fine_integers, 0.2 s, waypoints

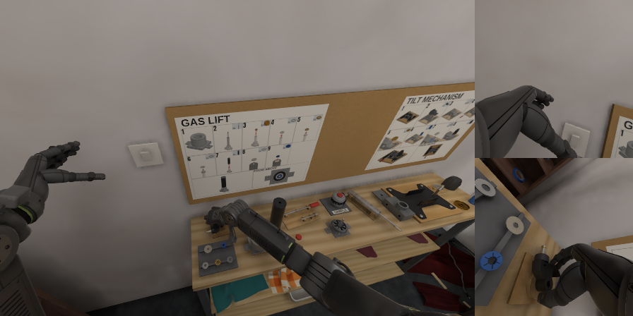R 581 -31 39, 36 -19 -92, 37 93 -4, 51, tips 13 9 105, 20 73 106, 6 72 105, -8 34 55, -18 33 49. L 503 235 474, 71 -60 -36, -70 -59 -41, 81, tips 13 10 103, 18 -89 104, 3 -89 105, -11 -90 102, -24 -88 86. Base. Camera 138 -17 716, 77 -17 -61, -21 -98 0
58098,-3062,3910,5114,26917,-1661,5098,1265,910,10510,1974,7305,10584,562,7230,10487,-843,3398,5457,-1781,3268,4902,50266,23477,47425,20794,-13519,16903,8060,1262,1029,10332,1775,-8899,10427,332,-8948,10526,-1056,-9013,10209,-2366,-8787,8574,0,0,0

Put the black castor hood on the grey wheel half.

58078,-3089,3230,5103,26922,-1661,5829,1261,361,10492,1978,7433,10471,563,7460,10536,-847,3323,5550,-1769,3291,5059,50268,23503,47420,20789,-13526,16912,8060,1262,1028,10332,1775,-8898,10427,332,-8947,10526,-1057,-9014,10208,-2366,-8787,8575,12,19,0
